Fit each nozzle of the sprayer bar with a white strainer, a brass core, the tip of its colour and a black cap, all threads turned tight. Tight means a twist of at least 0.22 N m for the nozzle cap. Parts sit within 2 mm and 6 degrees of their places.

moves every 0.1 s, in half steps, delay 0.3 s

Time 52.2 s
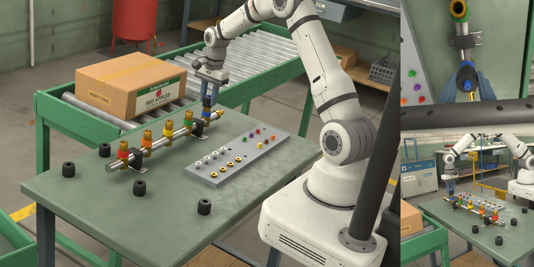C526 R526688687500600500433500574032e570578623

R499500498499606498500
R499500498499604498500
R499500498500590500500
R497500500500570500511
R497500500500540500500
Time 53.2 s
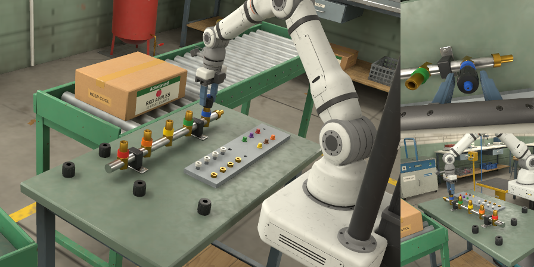C526 R526688687500600500563500578043e570578623

R500500500500414500500
R502500499500400500500
R500498500500394500500
R500498500499394498500
R500500500499394498500
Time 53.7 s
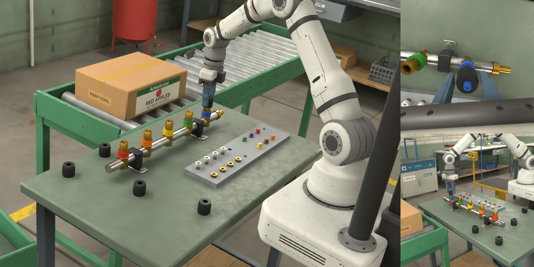C526 R526689687500600501518499598043e570578623

R500500500500392500500
R500500500498392501500
R502498499498394501500
R500500500500394500500
R500500500500394500500
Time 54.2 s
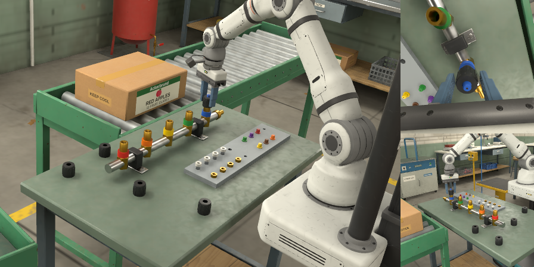C526 R526688687500600500428500569043e570578623

R500500500500392500500
R500500500500392500500
R500498500500394500500
R500498500500394500500
R500500500500394500500
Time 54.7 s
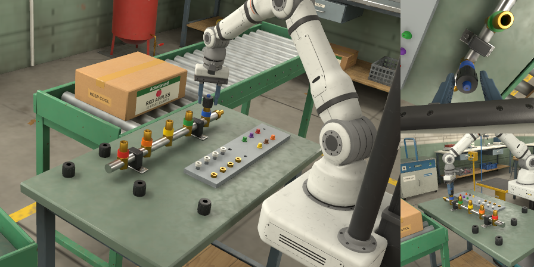C526 R526689687500600500403500478043e570578623

R500500500500392500500
R500500500500392500500
R500500500500394500500
R502500499500394500500
R502498499500392500500
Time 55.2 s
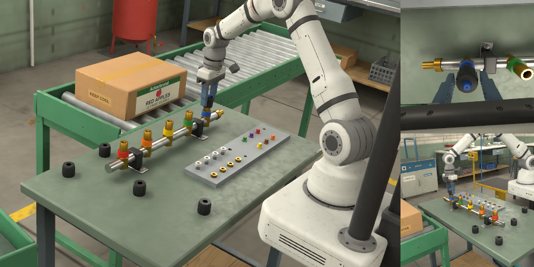C526 R526689687500600500465500406043e570578623

R500498500500392500500
R500500500500396500500
R500500500500412500500
R500500500500432500500
R500498500500460500500
